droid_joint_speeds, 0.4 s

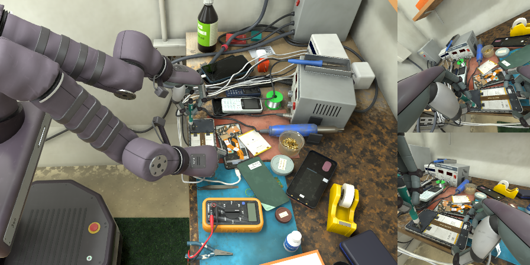R joints -42 49 -32 116 -33 -27 65, 637 15 796, 6 50 -86, 100 1 7, 39, tips 15 4 134, 15 82 135, 7 35 80, -9 32 70, -22 32 62. L joints -72 56 -65 111 11 15 42, 609 111 881, 8 -4 -100, -90 -44 -5, 3, tips 15 -33 139, 24 -49 140, 7 -53 141, -9 -29 61, -22 -33 54. Torso joints 422. Camera 605 -506 1549, 3 63 -78, 100 -4 1

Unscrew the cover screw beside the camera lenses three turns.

[0.00, 0.00, 0.00, 0.00, 0.00, 0.00, 0.00, 0.67, 0.000, 0.000, 0.000, 0.000, 0.000, 0.000, 0.000, 0.000, 0.000, 0.000, 0.000, 0.000, 0.000, 0.000, 0.000, 0.09, -0.35, 0.13, 0.07, -0.15, -0.13, -0.34, 1.00, 0.000, 0.000, 0.000, 0.000, 0.000, 0.000, 0.000, 0.000, 0.000, 0.000, 0.000, 0.000, 0.000, 0.000, 0.000, 0.000]
